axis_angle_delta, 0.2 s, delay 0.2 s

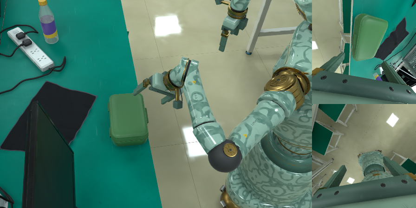R 409 48 232, 0 0 -100, 0 -100 0, 110. L 521 419 161, 53 16 -83, 63 58 51, 110. Camera 100 1071 1089, 32 -54 -78, -82 -57 5

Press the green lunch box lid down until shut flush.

left position: 0.1 0.0 4.5; rotation: -0.66 0.75 -0.08 7.7
